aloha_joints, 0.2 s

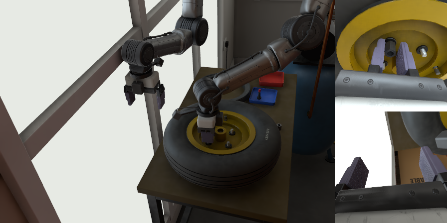R joints 6 1 13 101 -1 -106 -13, 420 -315 252, 0 0 -100, 0 100 0, 94. L joints 29 -12 -70 47 25 -70 155, 389 -119 115, 0 0 -100, -100 -10 0, 24. Torso joints 656. Camera 1198 94 837, -74 -32 -59, -33 94 -10
[0.512, -0.206, -1.217, 0.817, 0.435, -1.228, 2.703, 0.25, 0.096, 0.009, 0.218, 1.756, -0.012, -1.853, -0.221, 1.00, 0.656]

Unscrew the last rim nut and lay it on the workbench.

[0.554, -0.191, -1.315, 0.819, 0.527, -1.203, 2.217, 0.25, 0.096, 0.009, 0.218, 1.756, -0.012, -1.852, -0.221, 1.00, 0.656]
